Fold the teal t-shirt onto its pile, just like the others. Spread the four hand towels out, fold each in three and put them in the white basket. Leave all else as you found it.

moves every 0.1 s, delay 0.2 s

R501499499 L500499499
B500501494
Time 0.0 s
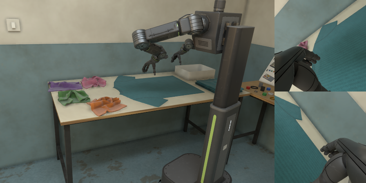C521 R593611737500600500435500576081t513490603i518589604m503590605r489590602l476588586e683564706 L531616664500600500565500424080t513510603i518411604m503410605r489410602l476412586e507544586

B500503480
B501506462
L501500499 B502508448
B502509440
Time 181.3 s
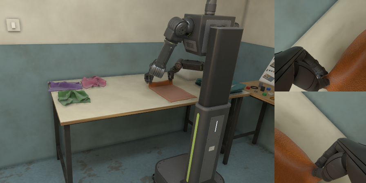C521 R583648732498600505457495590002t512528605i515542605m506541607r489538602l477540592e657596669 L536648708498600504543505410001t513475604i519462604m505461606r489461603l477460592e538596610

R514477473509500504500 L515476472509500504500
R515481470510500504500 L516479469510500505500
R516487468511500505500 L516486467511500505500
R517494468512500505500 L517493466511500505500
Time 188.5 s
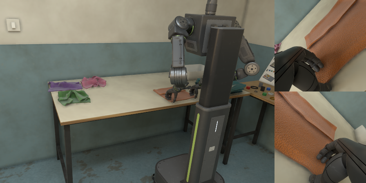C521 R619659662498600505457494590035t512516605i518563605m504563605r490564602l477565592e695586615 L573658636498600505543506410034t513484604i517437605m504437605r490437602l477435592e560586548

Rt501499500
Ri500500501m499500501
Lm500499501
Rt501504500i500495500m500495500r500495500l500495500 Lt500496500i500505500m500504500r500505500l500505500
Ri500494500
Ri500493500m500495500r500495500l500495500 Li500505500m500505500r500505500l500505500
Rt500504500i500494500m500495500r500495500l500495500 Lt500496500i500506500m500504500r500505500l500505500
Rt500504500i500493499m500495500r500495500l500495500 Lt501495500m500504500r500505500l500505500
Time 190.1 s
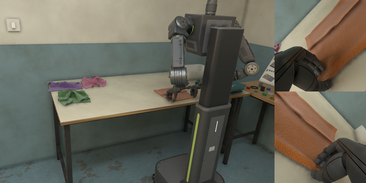C521 R619658662498600506457494590010t513526605i517548606m503549605r490546603l477548592e695586615 L573658636498600505543506410020t512480605i518446605m504448606r490454603l477452592e560586548

Rt500507500i500492498m500494500r500495499l500495500 Lt500490499m500501499r500506499l500505500
Rt500508499i500497499m500494500l500495500 Lt500492500i500499501
Rt500509497i500494498m500498499 Lt500492499
Rt501518494i499489496m501495498 Lt500491499i500499500
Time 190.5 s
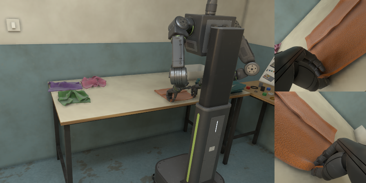C521 R619658662498600506457494590004t513528606i518544606m503545606r490539602l477542592e695586615 L573658636498600505543506410012t512474605i518447605m504451605r490461602l476459592e560586548

R500504500499500500500t502526490i498485494m501493497 Lt500490499
Rt502528488i498484493m501492496 Lt500490499
Li500502500r500494500l500497500
Rt502527489 Lt501485495i500506499m500504499r500492500l501492500
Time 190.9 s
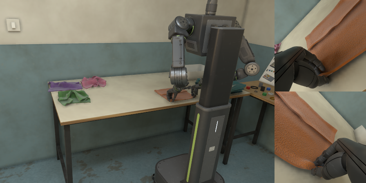C521 R619658662498600506457494590002t514529606i520543606m504544606r490538602l477540592e695586615 L573658636498600505543506410010t512470606i518445605m504449605r490462602l476460592e560586548

Rm500494497 Lt502478491i500511497m500506498
Rt503527489 Lt503473488i499513496m500508497l500496500
hold
Lt500479490
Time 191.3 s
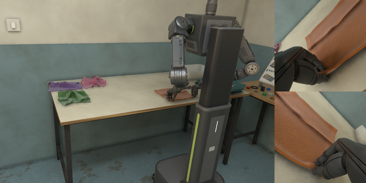C521 R619658661497600505457494590000t512530606i517543606m504543605r490538602l477539592e695586615 L573658636498600505543506410004t514465605i518450605m503448606r490455602l477453592e560586548

L498504500i500509497
hold
hold
hold
R499496503499500499500 L498496502498500499500
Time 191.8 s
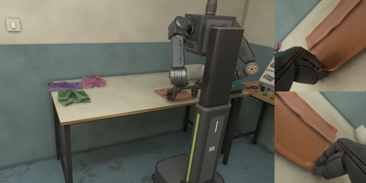C521 R619658661497600505457494590000t512530606i517543606m504543605r490538602l477539592e695586615 L573658636497600506543506410000t516461604i518449605m503452604r490454602l477453592e560586548

R498488505497500499500 L497488504496500499500
R496479510496500498500 L495479509495500498500e489503505
R494473513495500497500 L494472513494500497500e487505508
R493471516494500497500 L492469517494500497500
R491471518493500497500 L492469520494500497500
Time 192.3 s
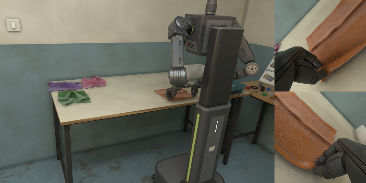C521 R618654663499600502457498590000t512530606i516543606m504543605r490538602l477539592e696586617 L572654638499600502543502410000t516460603i518448605m503453604r490454602l477453592e558586549

R490472521493499497500 L490471523494500497500
R489473524494499497500 L489472526494500497500
R488476527494500497500 L487475528494500497500
R487479529494500497500e482515530 L486478531494500497500e501517533
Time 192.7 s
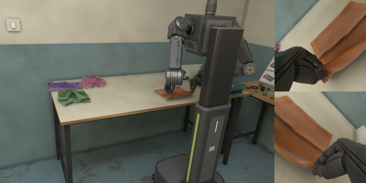C521 R616645669502600495457506590000t512530606i516543606m504543605r490538602l477539592e694589624 L569644644502600495544495410000t516460603i518448605m503453604r490454602l477453592e555590554

R486486530494500497500 L485486532493500497500e508517535
R485492531493500497500 L485492533493500497500e508517539
R485498533493500497500 L485498535493501497500e506516543
R484502535492500497500e462516520 L484502537493500497500e527515545
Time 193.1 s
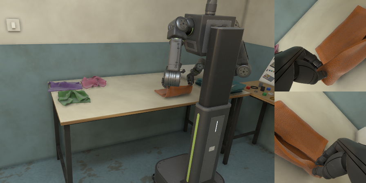C521 R611639678506599488457513589000t512530606i516543606m504543605r490538602l477539592e687594633 L565638654506599488543487411000t516460603i518449605m503453604r490454602l477453592e556596566

R483503535493500497500e432518484 L483505536492500496500e553511547
R485507532493500497500e407514459 L485509533492500496500e569505549
R488513526493500497500e411508464 L487513528493500496500e554501547
R490519521493500496500e435503488 L489518524494500497500
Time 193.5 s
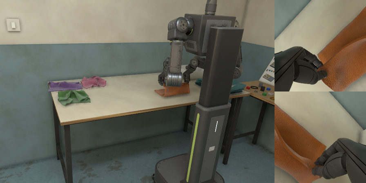C521 R606639690509598480458522588000t512530606i516543606m504543605r490538602l477539592e669600632 L559638665510597480543477412000t516460603i518449605m503453604r490454602l477453592e568600581

R491524519494500496500e468502515 L490525522494500498500e495503533
R491527519495500497500e493503531 L491529521495500498500e474505526
R493527516496500498500e507503535 L492529517496500499500e466504519
R496523512e511502531 L494524512497500499500e468503513
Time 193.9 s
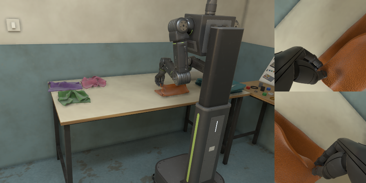C521 R602645697513595472459531586000t512530606i516543606m504543605r490538602l477539592e653601633 L555645673514595472541469414000t516460603i518449605m503453604r490454602l477453592e572601593

R498514507499500499500e509500520 L496515506e478501507
hold
R500502500 L499502500
hold
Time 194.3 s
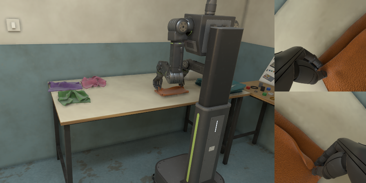C521 R601652701515594469459534585000t512530606i516543606m504543605r490538602l477539592e656601641 L553652677515594469541465415000t516460603i518449605m503453604r490454602l477453592e564601596

hold
L500500499
hold
hold
R501499498 L501500498
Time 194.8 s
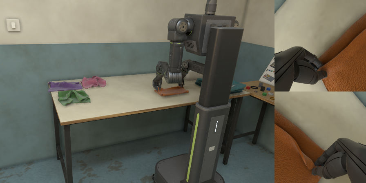C521 R600652701515594469459534585000t512530606i516543606m504543605r490538602l477539592e656601641 L553652677515594469541466415000t516460603i518449605m503453604r490454602l477453592e563601596

hold
hold
hold
hold
Rt503523491i500487495m500496498r500502501l500502500 Lt499487493i499508497m500502499r500499500l500498500
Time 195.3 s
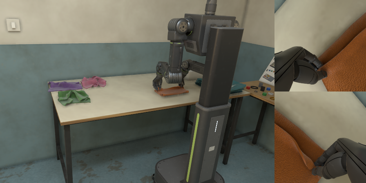C521 R601652700515594469459534585000t512530606i516543606m504543605r490538602l477540592e656601641 L553653677515594469541466415000t516460603i518449605m503453604r490454602l477453592e563601596

R500500500t501509496i501499499m499505500r499510502l498510501e506500505 L500499499501500500500t498501498i500501499m500495500r500493501l500494500e493501498
R500500500501500501500t501493499i501513501m499516501r499519501l499518501e509500507 L500499500502500501500t497517501i500493500m500488501r500488501l500487500e489501497
R500500500502500501500t500487499i501516500m500514501r499519501l500519500e511500508 Lt497523502i500490501m500487502r500490500l500487500e487501497
R499499500t501485499i500517499m500514500r501511499l501512499e510499507 L500499501502500501500t498522501i500491501m500489501r500492499l500490500e488500497
R499499500502500501500t500491499i500511498r501507499l501506499e510499507 L500499500502500501500t499511500m500495500r500494500l500494500e488500498
R499499501502500501500t500497500i500504499l501505499e510499507 L500499500502500501500e488499497
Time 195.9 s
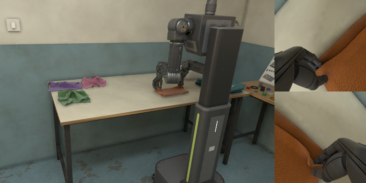C521 R601652701514594471459533585021t513522605i517555606m503556606r489557603l476558593e659601643 L553653677514594470541467415022t513477605i518441605m503441605r490443602l477440592e560601595

R500499500502500501500m500501500e510499507 L500500500502500501500e488499498
R500499500502500501500e510499507 L500500501502500500500r500499500e488499498
Re509499507 L500500500502500500500e489499499
R500500500501500501500 Le492500499
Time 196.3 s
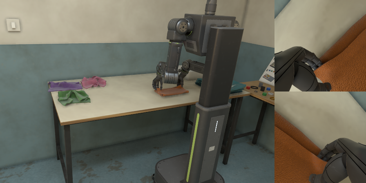C521 R600652701513595473459530586033t513516604i517562605m503562605r490562602l477564591e662601645 L553653678513595472541470414033t512484604i518438605m503438605r490438603l476436592e556601594

L500499499
hold
hold
hold
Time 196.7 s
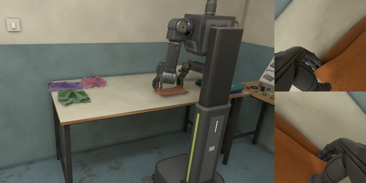C521 R600652701513596474458529586033t513517605i517562605m503562605r490562602l477564591e664601646 L553653678513596474541471414033t512484604i518438605m503438605r490438602l476436592e554601594

R499497503501500500500t500495500i500505500m500506500r500506500l500505500e501499505 L498498503501500501500t500506500i500494500m500494500r500494500l500494500
R497495507502500501500t500493500i500507500m500507500r500507500l500506500e503498510 L497496507502500501500i500493500m500493500r500493500l500493500e491499505
R494494511504500502500t500494500e504497515 L496494512504500502500e484498507
R492493513505500502500e502498514 L495493514505500502500e479497508
R492494511505500503500l500501500e500499509 L497494513506500503500e481497507
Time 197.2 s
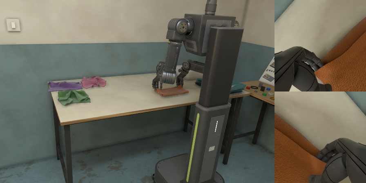C521 R600652703512596475458528587043t513512605i517567605m503567605r490567602l477569591e664600649 L552652679512596475541472413043t512488604i518433606m503433605r490432602l476430592e552601595

R492495508506500503500e499499505 L499495511506500502500e485497505
R491497504506500503500e500500503 L504497509506500502500e491498504
R490498500506500502500e500499503 L509498509505500502500e495499505
R491499498504500502500e501499505 L511499508504500502500e496499506
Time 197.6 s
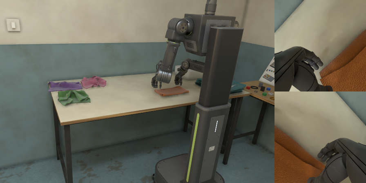C521 R597650707509598481458521588046t513510605i517569605m503569605r490569602l477571591e665600651 L551650684509598481542479412045t512489604i518431605m503431605r490431602l476429592e547600597

R492499497503500502500e502499505 L510499506503500502500e497499506
Re502499504 L507499504e497499503
L504499501
L502499500501500500500
